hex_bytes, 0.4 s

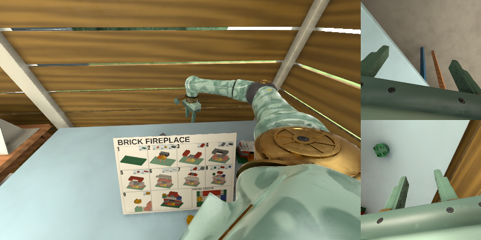R 59 456 563, -1 100 0, -53 -1 85, 48. L -382 300 -132, -1 100 0, -66 0 -75, 110. Base. Head -48 40. Camera 1309, 0 64 77, 100 0 0

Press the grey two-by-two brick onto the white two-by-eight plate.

80080080080080080091280080080080080080000079D70F8C0800800
